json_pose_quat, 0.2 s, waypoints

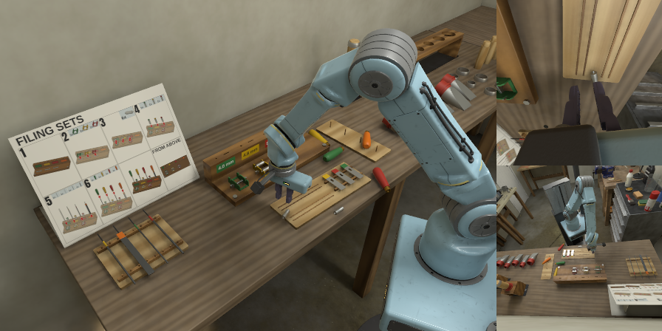R 498 1 63, 0 0 -100, -99 17 0, 20. Camera 260 765 819, 31 -71 -63, -92 -39 -1
{"arm": {"position": [0.498, 0.001, 0.063], "rotation": [0.001, -0.645, 0.764, 0.000], "gripper": 0.020}}

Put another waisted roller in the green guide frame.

{"arm": {"position": [0.486, 0.016, 0.053], "rotation": [0.002, -0.660, 0.751, 0.002]}}
